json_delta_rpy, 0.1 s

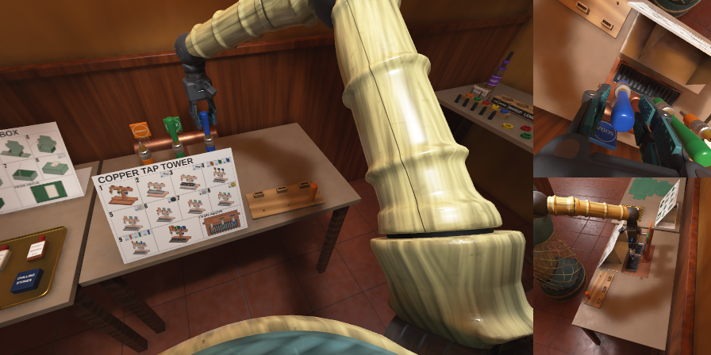R 910 -137 1029, 0 0 -100, -11 99 0, 46. Base. Camera 126 -33 1475, 66 -29 -69, -40 -92 0

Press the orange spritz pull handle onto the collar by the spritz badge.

{"arm": {"position": {"x": 0.2, "y": -0.3, "z": 5.4}}}
